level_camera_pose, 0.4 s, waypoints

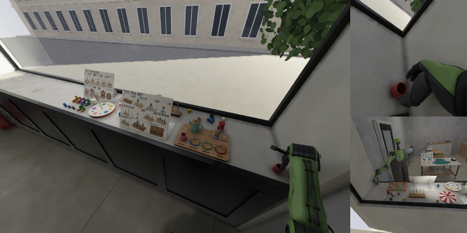R 582 595 320, 9 99 -11, 76 0 65, 52, tips 15 14 125, 24 80 125, 7 80 125, -10 40 66. Base. Camera 672, 0 63 77, 100 0 0
R645649330509599489576500565052t500500500i500500500m500500500r500500500 B500500500

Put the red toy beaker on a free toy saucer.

R646659330510599489574500567052
